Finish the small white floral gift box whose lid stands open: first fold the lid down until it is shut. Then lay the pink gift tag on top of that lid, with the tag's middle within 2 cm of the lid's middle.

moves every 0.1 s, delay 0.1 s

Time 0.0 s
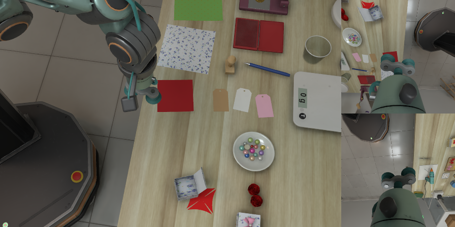C566 R434653253501600501600499503040e360585268 L485672337500600498407501536040e422573339

hold
L505503496499500498500
L514508490497500495500
L525514483494500492500
L533519477492501489500
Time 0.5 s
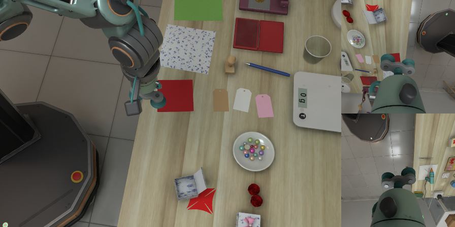C566 R433653253502600501600498503040e360585268 L490675333506600494407508536040e426574337

L538523473490501487500
L540523471490501486500
L540523471489500485500
L540523471489501485500e531521484
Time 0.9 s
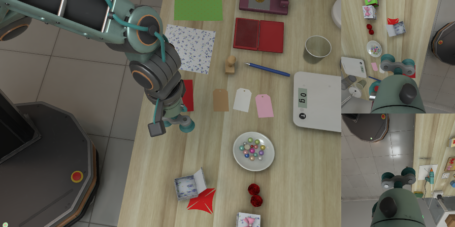C566 R434653253502600501600498503040e360585268 L507685322524595481411530534040e439580333

L539523472490501486500
L538522473490501486500
L532519477491500488500
L524514483493500491500
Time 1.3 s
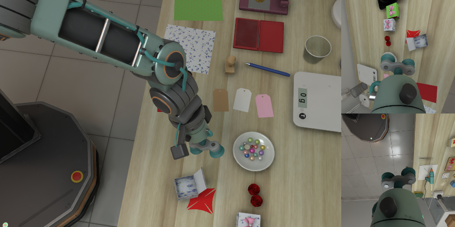C566 R434653253501600501600498503040e360585268 L522694312541586469418549530040e451589327

L514508489496500494500
L506503495498500496500
L502500498
hold
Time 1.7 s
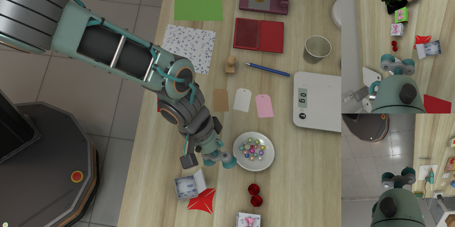C566 R434653253501600501600499503040e360585268 L526696309545582466421555528040e454592326

hold
L501502499
L504511497
L508521494
L513531492
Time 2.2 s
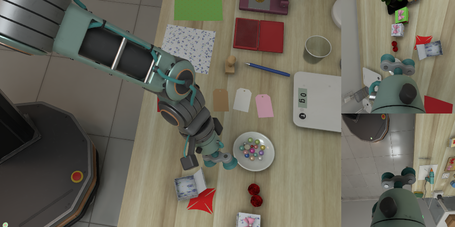C566 R433653253502600501600498503040e360585268 L527699308546582465421555528040e457596325

L515537490499500500500e522531489
R500500500 L506533490e515527488
L493524490e504517488
L482511492e493505489
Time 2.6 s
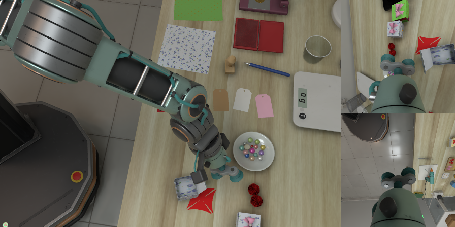C566 R434653253501600501600499503040e360585268 L531713304545582465421555527040e463606320

L475503494e486498490
L472501495e482495490
L472503495e482496490
L476508495e486501489
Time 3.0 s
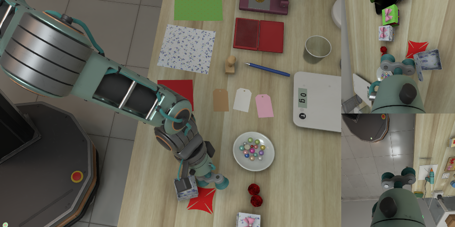C566 R434653253501600501600499503040e360585268 L521715301546582465421556527040e456605316

L480511496
L486513497
L492513498
L496512499
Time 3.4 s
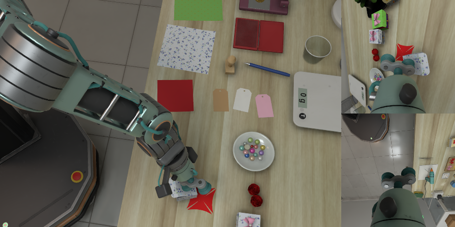C566 R434653253501600501600499503040e360585268 L514719300546582465422556527040e454607312

L498509499
L499505500
hold
hold
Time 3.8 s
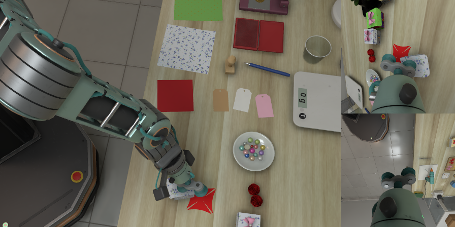C566 R434653253501600501600499503040e360585268 L513722299546582465421555527040e455609311

hold
L501489501501501500500
L502478503502502499500
L506473508505506497500
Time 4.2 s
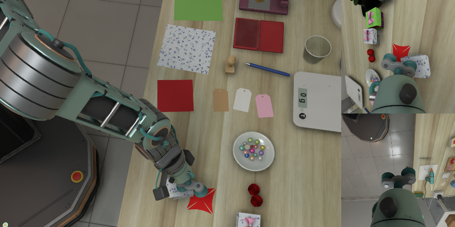C566 R434653253501600501600499503040e360585268 L513720300545582465422555529040e453606313

L511475515509510495500
L517480522512512493500e498491506
L520486525512512493500e502496505
L522491527512513493500e508500506
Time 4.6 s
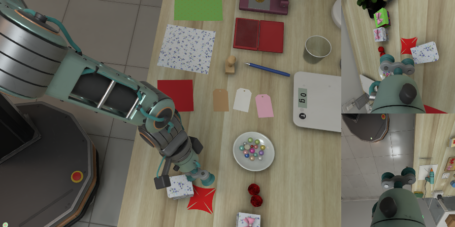C566 R434653253501600501600499503040e360585268 L518710307547583470431556546040e452601316

L523494528512513493500
L523496529512513492500
L523497529512512492500
L522498529512512492500
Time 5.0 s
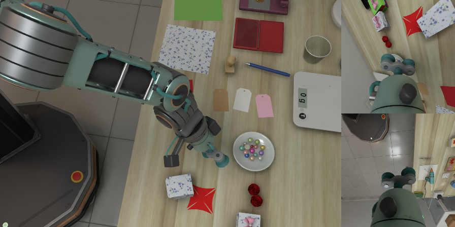C566 R434653253501600501600499503040e360585268 L527708318550583474448553567040e458602319

L522498529512512494500
L523499531511512500500
L525500531510511506500e526506519
L526501532509510510500
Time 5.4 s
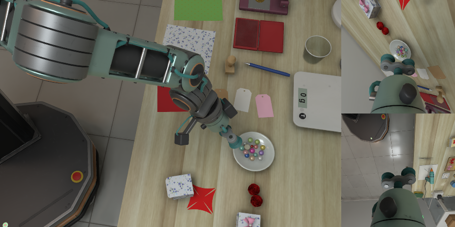C566 R433653253502600501600498503040e360585268 L537708331549584479463542583040e466604325

L526502533509509513500
L526503533509509514500
L525503533509509514500
L525504533509509514500
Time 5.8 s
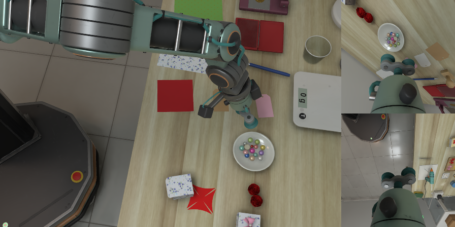C566 R434653253502600501600498503040e360585268 L548709344530594485469525592040e479609336

L525504532509509514500
L525504531508508514500
L523504529508507513500
L518503524506506510500
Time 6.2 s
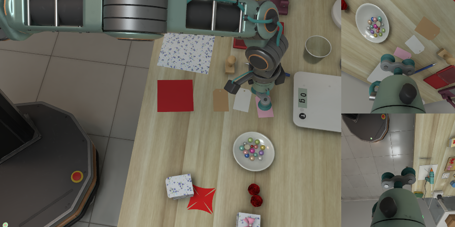C566 R434653253502600501600498503040e360585268 L558710358509599494477508597040e491619351

L513502518505505507500
L507500510
L503500504501501501500
hold
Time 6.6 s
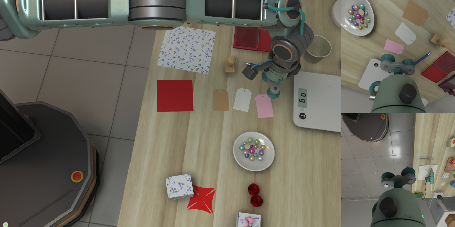C566 R434653253501600501600499503040e360585268 L563711364500600499482500598040e495624358

hold
hold
L500511499
L499523498
